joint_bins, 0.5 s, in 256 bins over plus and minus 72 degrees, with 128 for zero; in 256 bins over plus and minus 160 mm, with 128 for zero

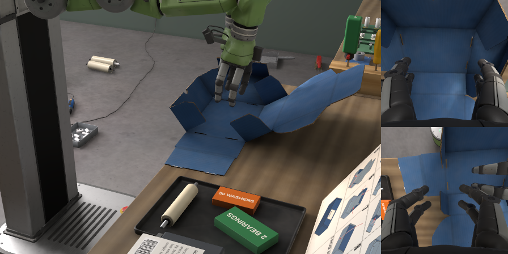R joints -10 25 61 12 53 -136 -29, 584 -98 886, -16 1 -99, 0 100 1, 59, tips 18 -38 146, 18 37 147, -18 37 146, -18 -37 146. L joints -18 4 67 34 48 -132 -21, 546 50 859, 0 1 -100, -5 100 1, 126, tips 18 74 147, 18 -74 147, -18 -74 147, -18 74 147. Torso joints 671. Base. Camera 933 -1233 1409, -33 82 -46, 93 38 1

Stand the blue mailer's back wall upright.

128 128 128 128 128 128 128 120 128 128 128 128 128 128 128 128 128 128 128 128 128 133 104 130 111 155 112 255 128 128 128 128 128 128 128 128 128 128 128 128 128 128 128 128
